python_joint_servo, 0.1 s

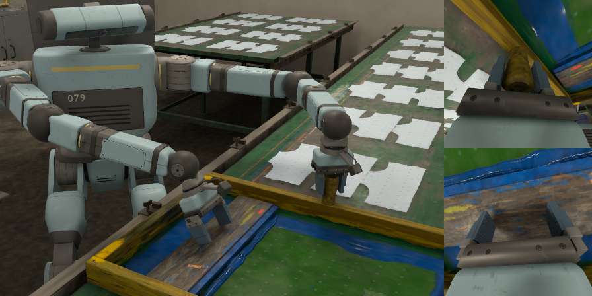R joints 87 -19 -100 40 -91 52 13, 720 265 42, 34 38 -86, 74 -67 0, 94. L joints 88 61 -87 72 88 -91 7, 666 589 100, 0 0 -100, -7 -100 0, 44. Torso joints 229. Camera 1741 43 684, -90 21 -38, 22 98 1
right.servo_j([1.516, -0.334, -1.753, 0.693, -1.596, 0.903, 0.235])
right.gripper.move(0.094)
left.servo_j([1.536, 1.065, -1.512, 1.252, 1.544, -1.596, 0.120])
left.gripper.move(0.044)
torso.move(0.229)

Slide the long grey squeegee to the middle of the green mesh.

right.servo_j([1.503, -0.343, -1.754, 0.674, -1.621, 0.824, 0.238])
left.servo_j([1.536, 1.066, -1.512, 1.258, 1.544, -1.596, 0.126])
left.gripper.move(0.038)
